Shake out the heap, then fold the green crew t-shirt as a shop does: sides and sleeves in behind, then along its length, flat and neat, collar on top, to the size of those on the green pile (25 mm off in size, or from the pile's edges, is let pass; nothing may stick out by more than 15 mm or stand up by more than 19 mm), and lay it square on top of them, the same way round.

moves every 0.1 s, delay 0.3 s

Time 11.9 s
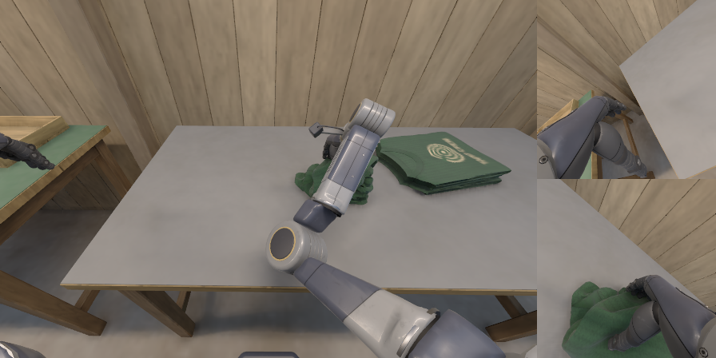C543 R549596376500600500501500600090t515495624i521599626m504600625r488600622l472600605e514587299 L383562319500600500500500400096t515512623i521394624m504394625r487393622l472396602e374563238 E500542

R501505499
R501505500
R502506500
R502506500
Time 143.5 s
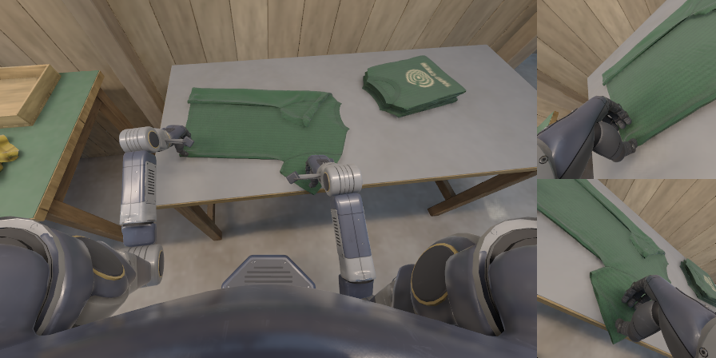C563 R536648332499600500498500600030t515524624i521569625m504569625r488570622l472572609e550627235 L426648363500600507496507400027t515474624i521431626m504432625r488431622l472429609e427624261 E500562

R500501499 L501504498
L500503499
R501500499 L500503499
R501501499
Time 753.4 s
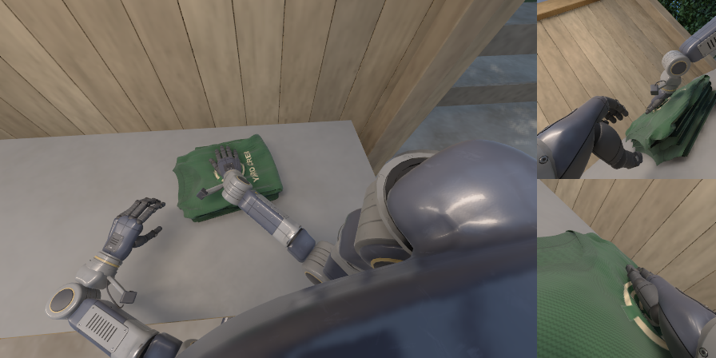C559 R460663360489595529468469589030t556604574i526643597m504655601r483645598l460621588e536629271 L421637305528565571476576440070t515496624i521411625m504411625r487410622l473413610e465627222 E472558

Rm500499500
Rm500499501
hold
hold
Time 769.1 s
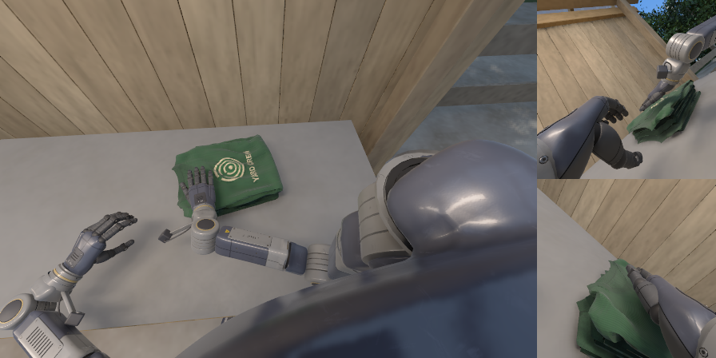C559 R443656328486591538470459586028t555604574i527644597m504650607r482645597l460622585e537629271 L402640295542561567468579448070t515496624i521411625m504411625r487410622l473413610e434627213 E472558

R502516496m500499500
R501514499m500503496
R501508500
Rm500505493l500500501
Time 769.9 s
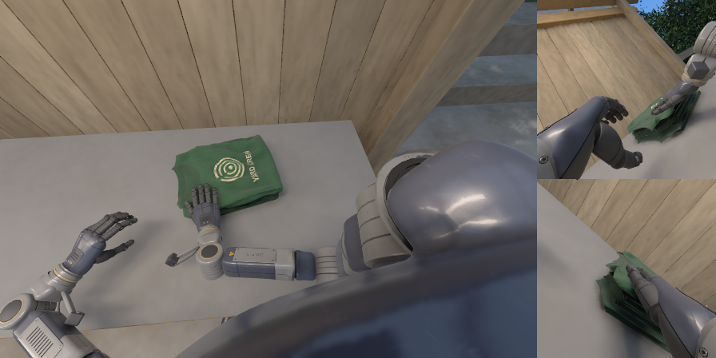C559 R446665318485590540470457585028t555604574i527644597m504650606r482645597l460622585e541629270 L402640296542561567468579448070t515496624i521411625m504411625r487410622l473413610e434627213 E472558

Rm500499500
R501501499m500500499
R501502499m500505493l501500500
R501502500m500506492
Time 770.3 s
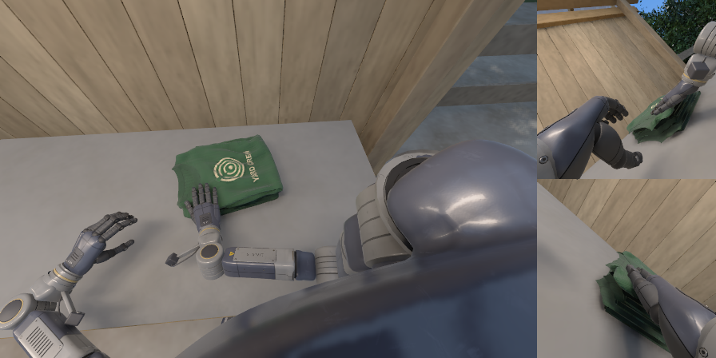C559 R446665318485590540470457585028t555604574i527644597m504650606r482645597l460623585e541629270 L402640296542561567468579448070t515496624i521411625m504411625r487410622l473413610e434627213 E472558

R501502500m500505492
Rm500502496
R500501500m500502495l500499500
R500502501m500502494
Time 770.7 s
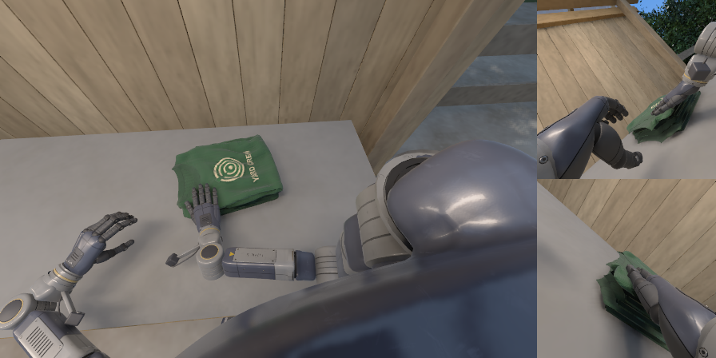C559 R446665318485590540470457585029t555604574i527644597m504652604r482645597l461623585e541629270 L402640296542561567468579448070t515496624i521411625m504411625r487410622l473413610e434627213 E472558

R500502502m500502494l499499500
R501501503m500500501r500499501
R501501504m500501501l500499502
R501502504m500499502
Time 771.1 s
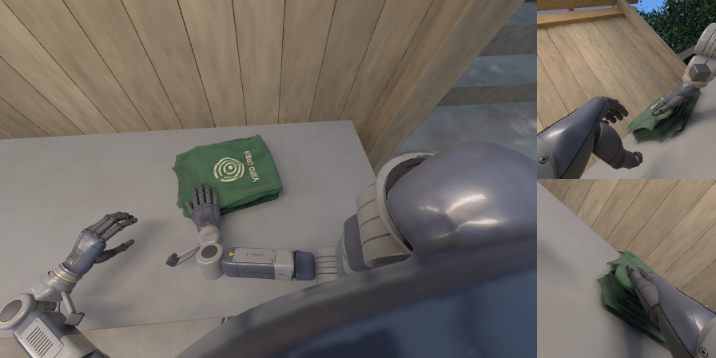C559 R446666319485590540470457585030t555604574i527644597m504654600r482645597l460623584e541629270 L402640296542561567468579448070t515496624i521411625m504411625r487410622l473413610e434627213 E472558

R501502503m500498503
R501501503
R501502502
hold
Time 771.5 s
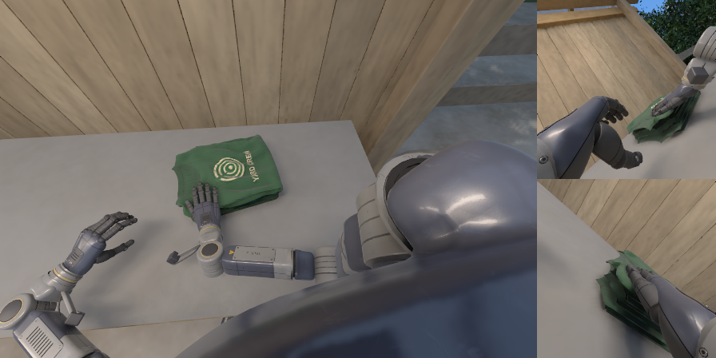C559 R446666320485590541470457585030t555604574i527644597m504655600r482645597l460623584e541629271 L402640296542561567468579448070t515496624i521411625m504411625r487410622l473413610e434627213 E472558

R501502500
Rr500499502
hold
Rl500498502
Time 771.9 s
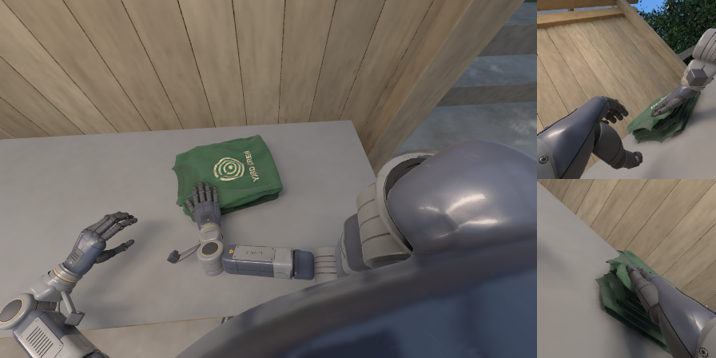C559 R446667321485590541470456585030t555604574i527644597m504653602r482645597l460623585e541629271 L402640296542561567468579448070t515496624i521411625m504411625r487410622l473413610e434627213 E472558

hold
hold
hold
Rr499498501
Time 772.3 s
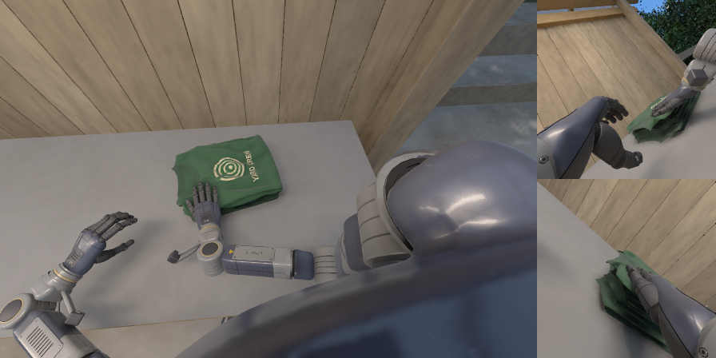C559 R446667321485590541470456585030t555604574i527644597m504653602r482646597l460623585e541629271 L402640296542561567468579448070t515496624i521411625m504411625r487410622l473413610e434627213 E472558

hold
R501498500
R502491500
R503484501r500499501l500499502
R505480502499499500500
R513481506r501501500l500501499
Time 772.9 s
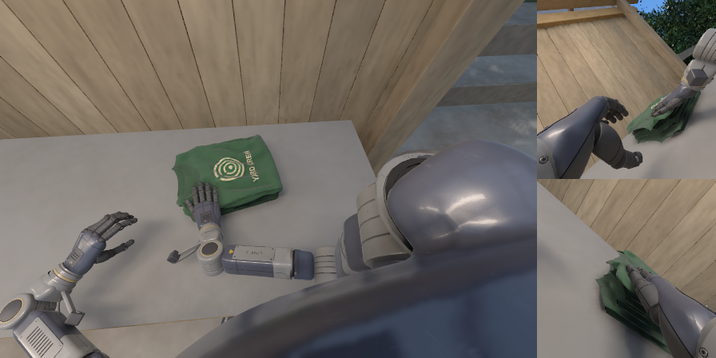C559 R446666321486590541470456585030t555604574i527644597m504653602r482645597l460623585e541629271 L402640296542561567468579448070t515496624i521411625m504411625r487410622l473413610e434627213 E472558

R524484512
R532488516
R534493517
R534500518
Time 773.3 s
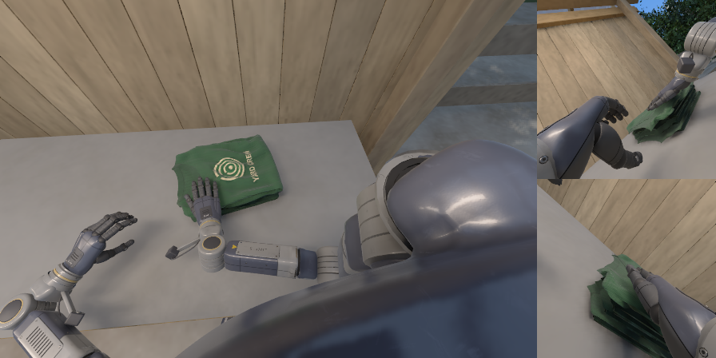C559 R448659322485591540469458585030t555604574i527644597m504653602r482644598l460622587e543629270 L402640295542561567468579448070t515496624i521411625m504411625r487410622l473413610e435627213 E472558

R533504518
R527508514
R517513507
R508516503
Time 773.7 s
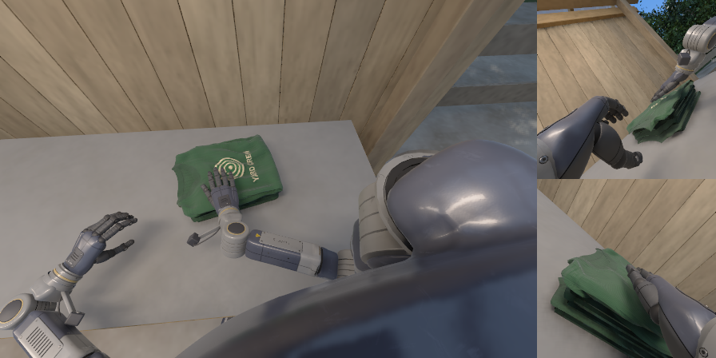C559 R462656330485591539469458585030t555604574i527644597m504653602r483645598l460623585e555628267 L402640295542561567468579448070t515496624i521411625m504411625r487410622l473413610e434627213 E472558

R503516501
R501512500
R501505499
hold
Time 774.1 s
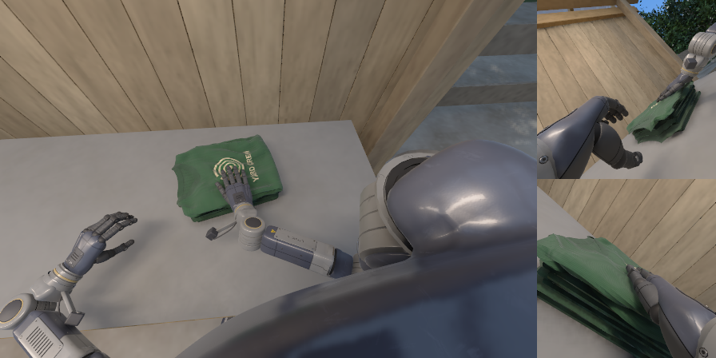C559 R470661334485591539469458585030t555604574i527644597m504653602r483645598l460623585e561626264 L402640296542561567468579448070t515496624i521411625m504411625r487410622l473413610e434627213 E472558

hold
hold
hold
hold
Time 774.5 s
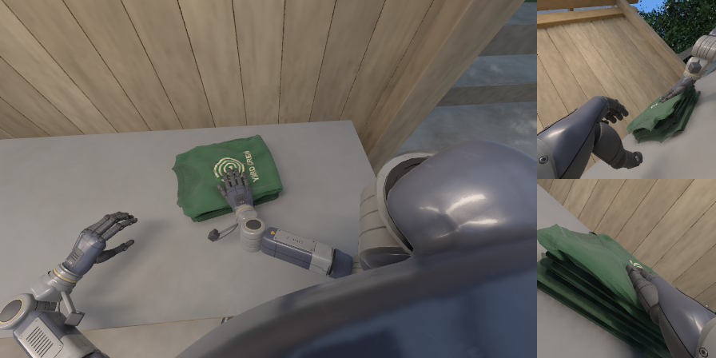C559 R470665334485591540469458585029t555604574i527644597m504653602r483645598l460623585e561626264 L402640296542561567468579448070t515496624i521411625m504411625r487410622l473413610e434627213 E472558

R500501500
R500502500
R501502499
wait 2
R501502500
R501503500i500500499
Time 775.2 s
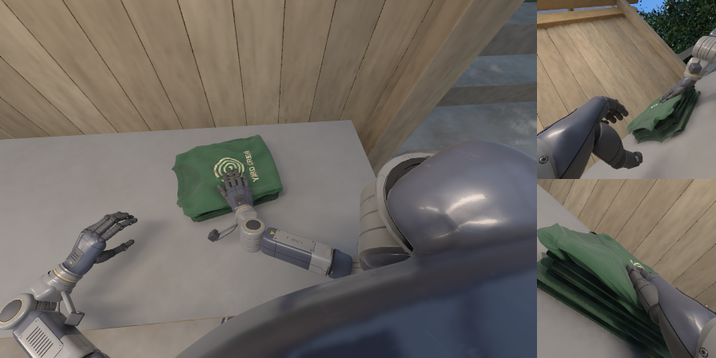C559 R470665334485591540469458585029t555604574i527644597m504653602r483645598l460623585e561626265 L402640296542561567468579448070t515496624i521411625m504411625r487410622l473413610e434627213 E472558

hold
Rt501499501
R501502499500500500500
Rr500500499
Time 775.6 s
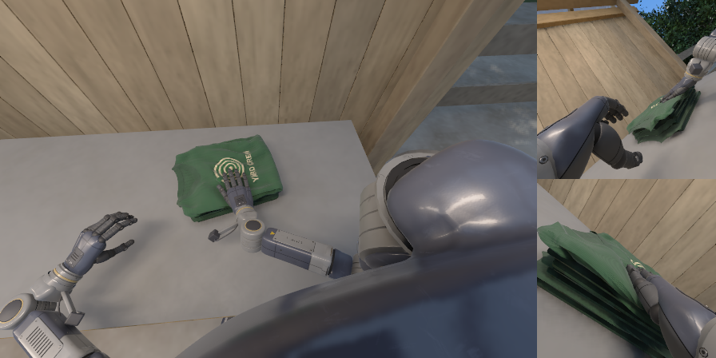C559 R470666334485590540469457585029t555604574i527644597m504653602r483645598l460623585e561626265 L402640296542561567468579448070t515496624i521411625m504411625r487410622l473413610e434627213 E472558

Ri500499501
hold
hold
Rr500500501
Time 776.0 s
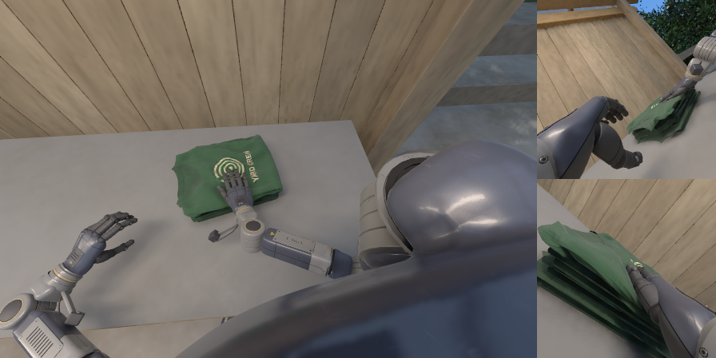C559 R470666334485590540469457585030t556604574i527644596m504653602r483645597l460623585e561626265 L402640296542561567468579448070t515496624i521411625m504411625r487410622l473413610e434627213 E472558

hold
Ri499500501
hold
hold
Rt500499501r500499500
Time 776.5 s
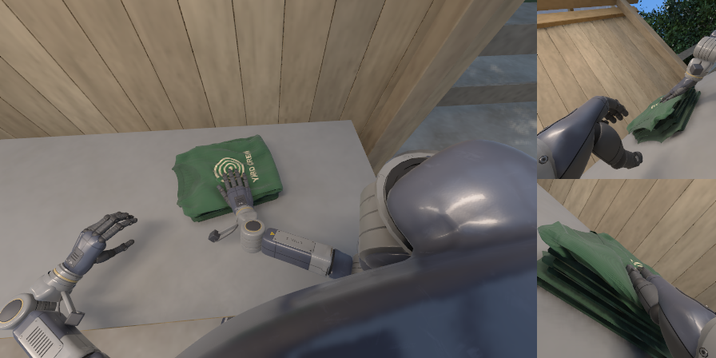C559 R470666334485590540469457585030t556604574i527643596m504653602r482646597l460623585e561626265 L402640296542561567468579448070t515496624i521411625m504411625r487410622l473413610e434627213 E472558

Ri500499501
hold
hold
hold
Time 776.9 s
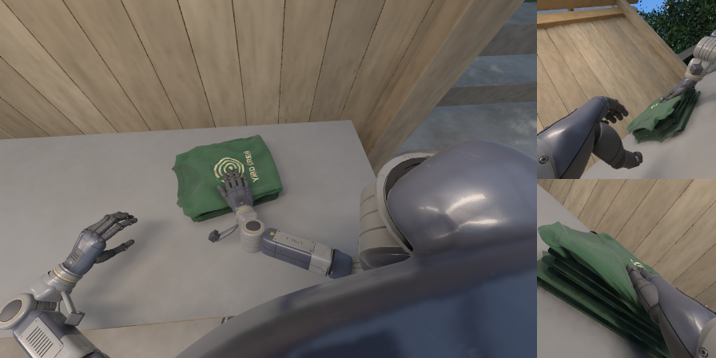C559 R470666334485590540469457585030t555604574i526644597m504653602r483645597l460623585e561626265 L402640296542561567468579448070t515496624i521411625m504411625r487410622l473413610e434627213 E472558

R501494500
R503487500501500500500i501499501
R507482500i501500500
R513481500t500501500
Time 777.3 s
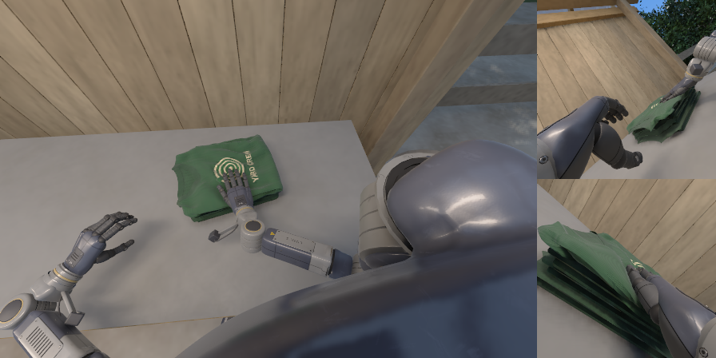C559 R470666334485590540469457585030t555604574i526643597m504653602r483645597l460623585e561626265 L402640296542561567468579448070t515496624i521411625m504411625r487410622l473413610e434627213 E472558

R525483502i500501499
R537487503
R542493503
R542497503
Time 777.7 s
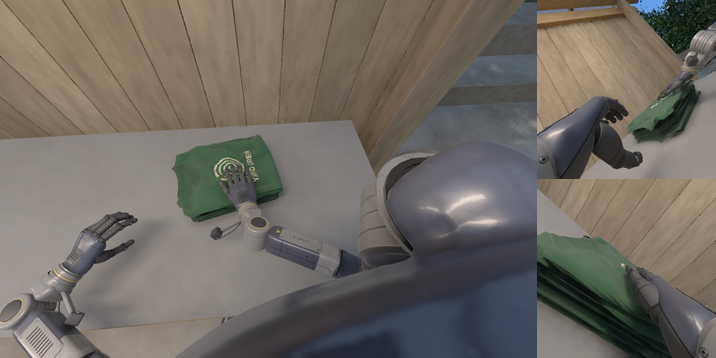C559 R475658334485590541469456585030t556603575i527643597m504653602r483645597l460623585e564625263 L402640295542561567468579448070t515496624i521411625m504411625r487410622l473413610e434627213 E472558

R542501504e531480488
R539505504e527480489
R527510502e516487491
R515514501e506494494
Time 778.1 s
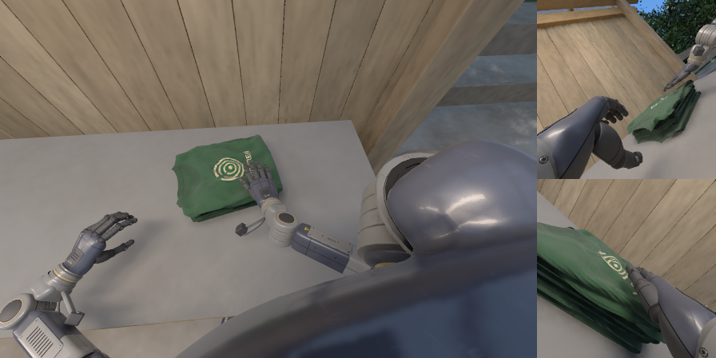C559 R492656336485590541469456585030t555604575i527644597m504653602r483645597l460623585e577619257 L402640296542561567468579448070t515496624i521411625m504411625r487410622l473413610e434627213 E472558

R506517500e499500497
R502517500e496502499
R500510499
hold
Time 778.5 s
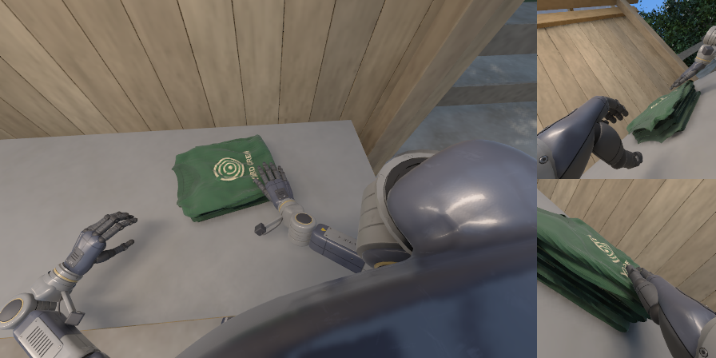C559 R503661337485590541469457585030t555604575i527644597m504653602r483645597l460623585e585613254 L401640296542561567468579448070t515496624i521411625m504411625r487410622l473413610e434627213 E472558

hold
hold
hold
R501500500
R501501500
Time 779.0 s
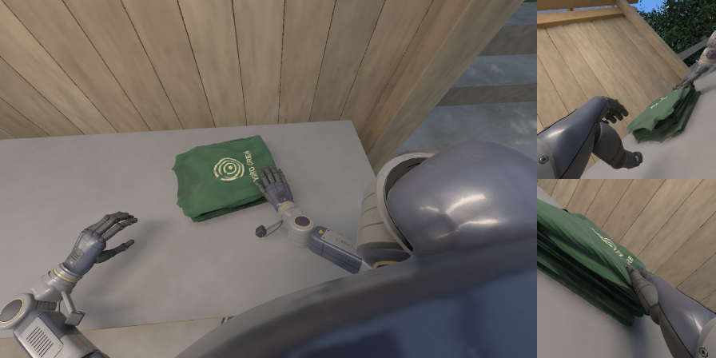C559 R503665337485590541469457585030t555604575i527644597m504653602r483645597l460623585e584613253 L401640296542561567468579448070t515496624i521411625m504411625r487410622l473413610e434627213 E472558

R501502499
hold
R500501499
R500502499t500500499
hold
R501502500
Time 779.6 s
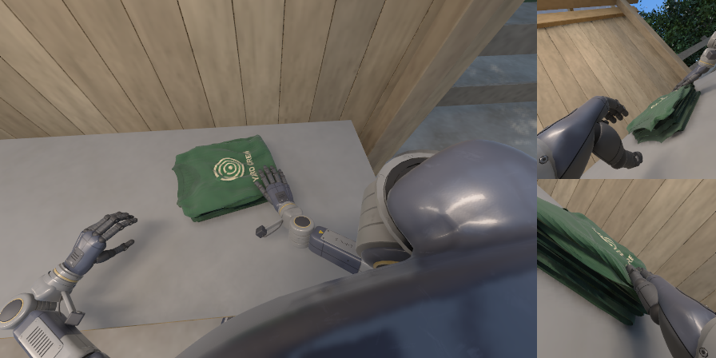C559 R503665337485590541469456585030t555604575i527644597m504653602r483645597l460623585e584613253 L401640296542561567468579448070t515496624i521411625m504411625r487410622l473413610e434627213 E472558

Rt501500500
R501501499
R500501499
hold
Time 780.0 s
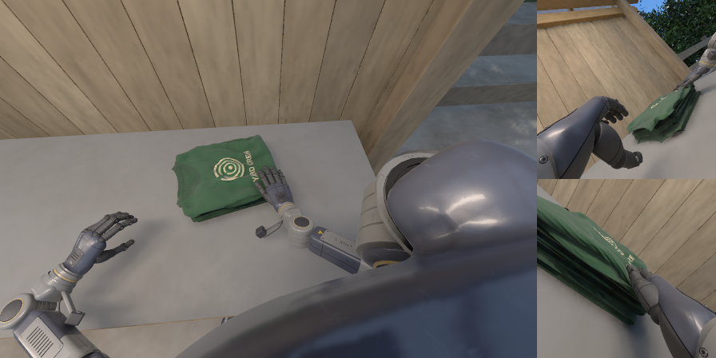C559 R503666337485590541469456585030t555604574i527644597m504653602r483645597l460623585e584614253 L401640296542561567468579448070t515496624i521411625m504411625r487410622l473413610e434627213 E472558

Rr500500501
hold
hold
Rt500499501
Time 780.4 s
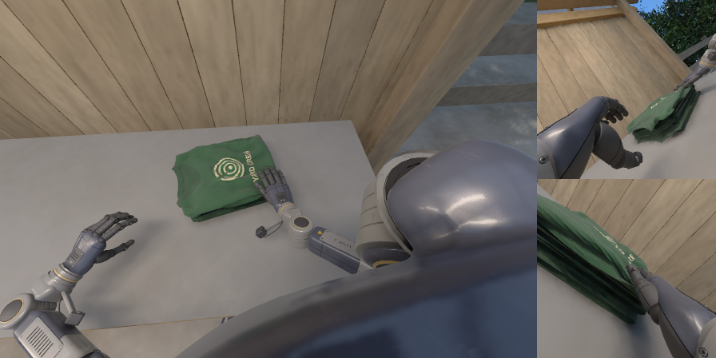C559 R503666337485590541469456585029t556604574i527644597m504653602r482645597l460623585e584614253 L401640296542561567468579448070t515496624i521411625m504411625r487410622l473413610e434627213 E472558

hold
hold
R501495499
R501488499
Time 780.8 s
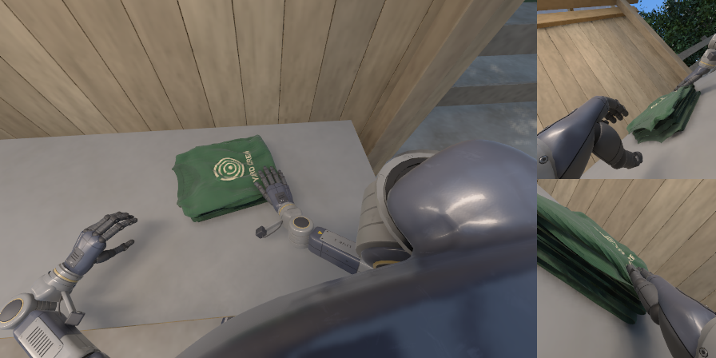C559 R503666337485590541469456585030t555604574i527644597m504653602r482645597l460623585e584614253 L401640296542561567468579448070t515496624i521411625m504411625r487410622l473413610e434627213 E472558

R501480500500500499500
R500473500499501498500
R499468503495501498500t500501500
R497466507492500497500e496507518
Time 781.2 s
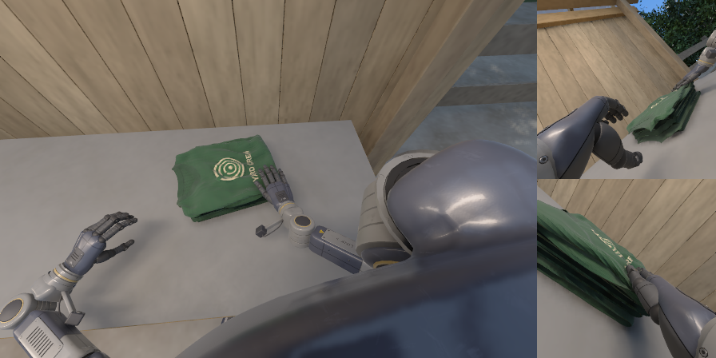C559 R503663337485590541469457585030t556603575i527644597m504653602r482645598l460623585e584613253 L401640296542561567468579448070t515496624i521411625m504411625r487410622l473413610e434627213 E472558

R494467511490500496500e486514522
R491468514490500496500t501500500e470522520
R489469517490500496500t500500499
R487470520491499496500
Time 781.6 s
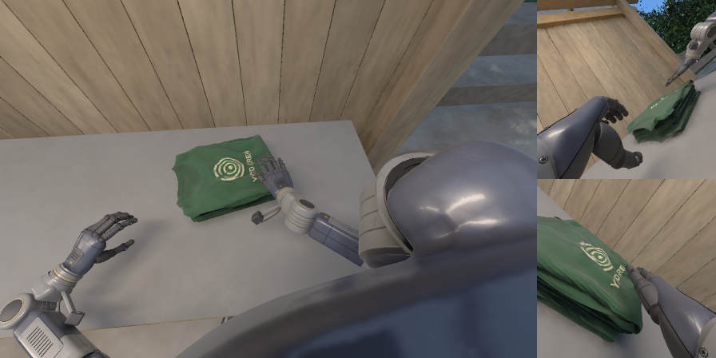C559 R502649340489594533469465588030t556604575i527644597m504653602r482645598l460623585e584614257 L401640296542561567468579448070t515496624i521411625m504411625r487410622l473413610e434627213 E472558

R487473521492499497500t497501500
R488479520492500497500t494502501
R490483517493500497500t498501500
R492486514496500498500t501500500
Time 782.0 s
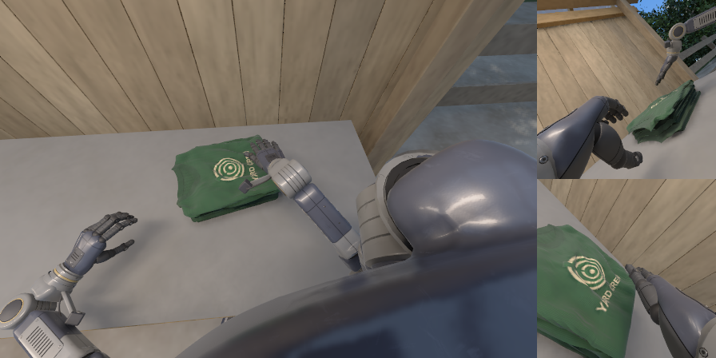C559 R497636347494598518467481592030t557603574i527644597m504653602r482645598l460623585e563626264 L401640296542561567468579448070t515496624i521411625m504411625r487410622l473413610e434627213 E472558

R496491510498500499500t503499500
R499496504
Rt501499500
Rt501499500
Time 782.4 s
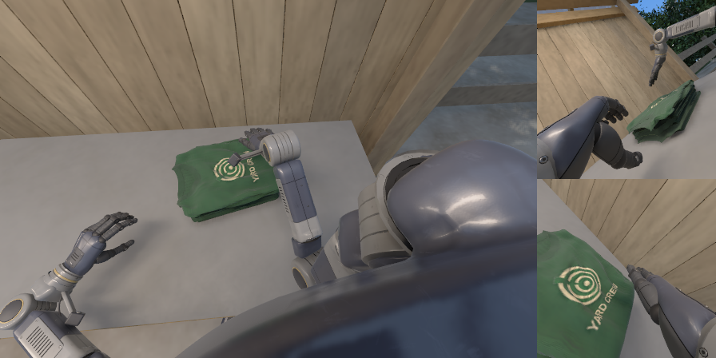C559 R492629354497600509466491594029t555604574i527644597m504653602r482645598l460623585e529628268 L402640295542561567468579448070t515496624i521411625m504411625r487410622l473413610e435627213 E472558

Rt500500499
R498503501501500500500t500501500
R494508503502500501500
R490515506504500502500
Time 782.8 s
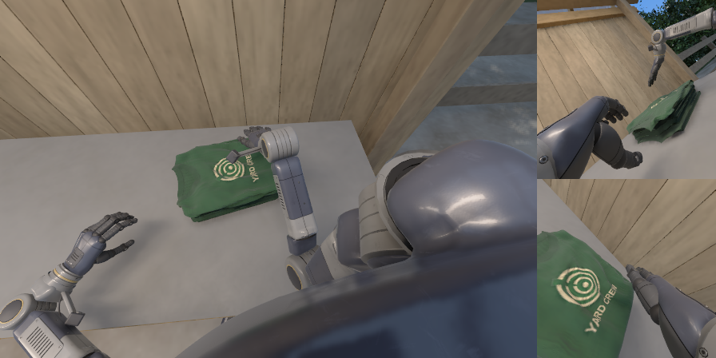C559 R492629355497600508466491594030t556603574i527644597m504653602r482645598l460623585e525627269 L402640295542561567468579448070t515496624i521411625m504411625r487410622l473413610e434627213 E472558

R486522508506500502500t500500501
R485527509507500503500
R485530509508500503500
R487531507508500503500t501500500
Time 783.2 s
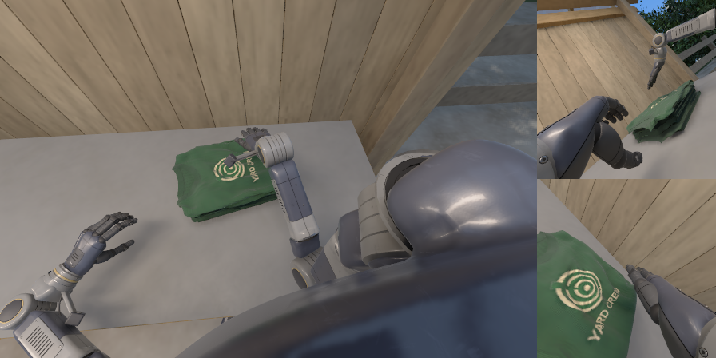C559 R488634357496599513466487593030t556604574i527644597m504653602r482645598l460623585e529628268 L402640295542561567468579448070t515496624i521411625m504411625r487410622l473413610e434627213 E472558

R490532506508500504500t499500500
R493532505507501504500t500500499
R494532503507500503500
R496527502506500502500t498501500
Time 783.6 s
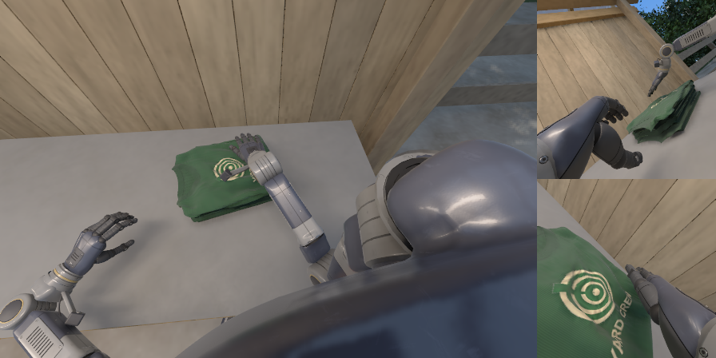C559 R482647361492597524467475591030t557603575i527644597m504653602r482645598l460623585e539629266 L402640295542561567468579448070t515496624i521411625m504411625r487410622l473413610e434627213 E472558

R498521501504500502500t498501500
R499512499
R501504499501500500500
hold
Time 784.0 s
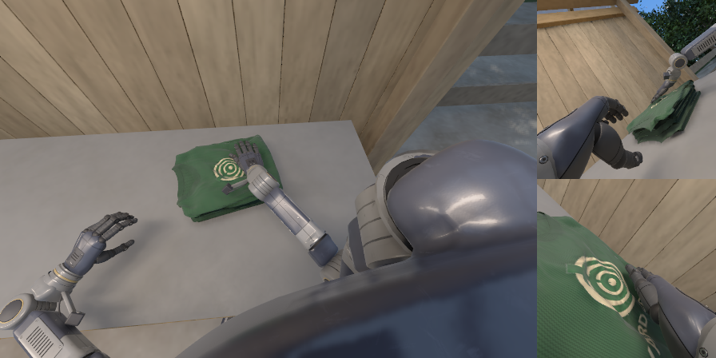C559 R479660363488594533469465588030t556604574i527644597m504653602r482645598l460623585e547629266 L402640295542561567468579448070t515496624i521411625m504411625r487410622l473413610e434627213 E472558

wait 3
R501501499
R501502499
R500502500
R500502500
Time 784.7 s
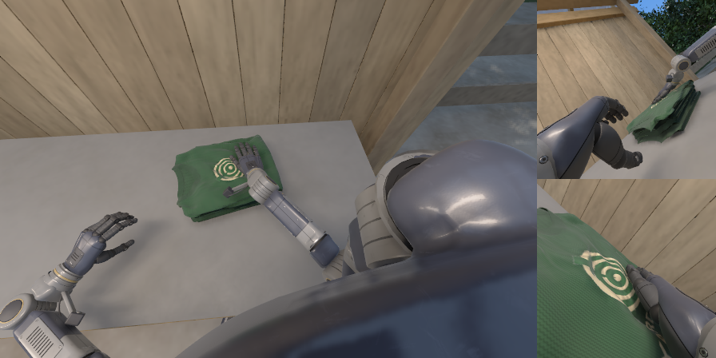C559 R479662363488593534469464588030t555604574i527644597m504653602r482645598l460623585e548629266 L402640295542561567468579448070t515496624i521411625m504411625r487410622l473413610e434627213 E472558

R501502499
R501502499
R501502500
R500502501
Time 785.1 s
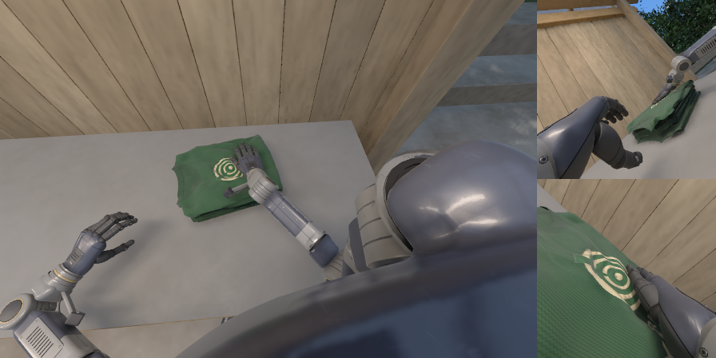C559 R479663363488593534469464588030t555604574i527644597m504653602r482645598l460623585e548629266 L402640295542561567468579448070t515496624i521411625m504411625r487410622l473413610e434627213 E472558

R500502502
R500501503
R500502504
R500503504
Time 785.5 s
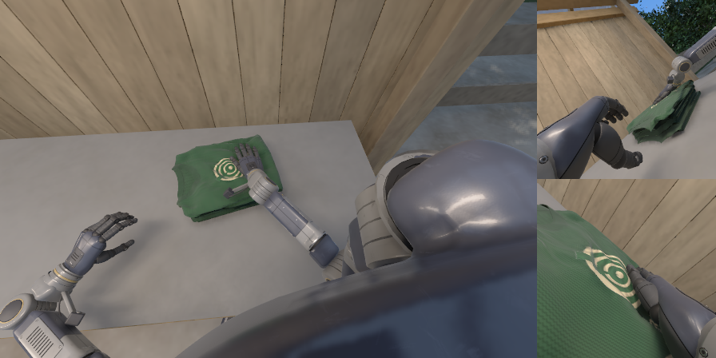C559 R479664364488593534469464588030t555604574i527644597m504654601r482645598l460623585e548629266 L402640295542561567468579448070t515496624i521411625m504411625r487410622l473413610e434627213 E472558

R500502503
R500502502r500499500
R500503501
R501503500m501499501
